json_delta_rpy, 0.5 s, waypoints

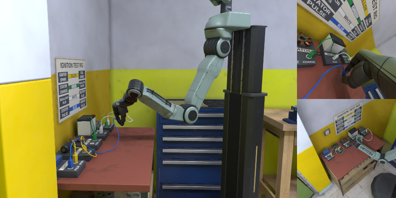R 615 -80 111, -11 -29 -95, 33 -91 24, 1, tips 19 42 149, 22 70 150, 8 54 76, -13 51 67. Base. Camera 900 1191 413, -33 -94 -14, -94 33 0

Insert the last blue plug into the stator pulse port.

{"arm": {"position": {"x": 59.1, "y": 31.1, "z": 2.8}, "rotation": {"roll": 7.7, "pitch": -17.3, "yaw": -10.7}, "grip": 0.00, "thumb": {"thumb_x": 4.1, "thumb_y": 23.0, "thumb_z": -8.2}, "index": {"index_x": 4.1, "index_y": -23.2, "index_z": -8.8}, "middle": {"middle_x": 0.0, "middle_y": -0.9, "middle_z": 0.4}, "ring": {"ring_x": 0.0, "ring_y": 0.0, "ring_z": -0.1}}, "base": {"forward": 0.1, "left": 0.0, "turn_left": 0.0}}
